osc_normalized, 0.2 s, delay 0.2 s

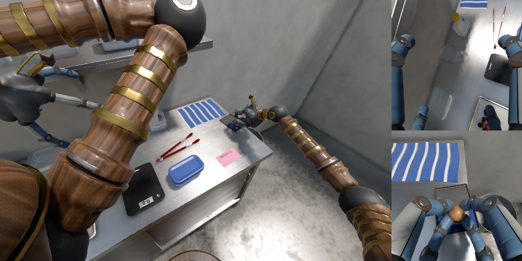R 921 -51 80, 56 53 -64, 16 -82 -54, 27, tips 0 -22 179, 23 0 179, 0 24 179, -23 0 178. L 390 497 430, 62 9 -78, 20 -98 4, 195, tips 0 110 179, 110 0 179, 0 -110 179, -110 0 179. Camera 116 21 725, 68 18 -71, 26 -97 0

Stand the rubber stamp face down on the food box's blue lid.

[-0.014, 0.007, 0.103, 0.000, 0.002, 0.021, 0.88, 0.000, 0.000, 0.000, 0.000, 0.000, 0.000, 0.000, 0.000, 0.000, 0.000, 0.000, 0.000, 0.000, 0.000, 0.000, 0.000, 0.000, 0.000, -1.00, 0.000, 0.000, 0.000, 0.000, 0.000, 0.000, 0.000, 0.000, 0.000, 0.000, 0.000, 0.000]
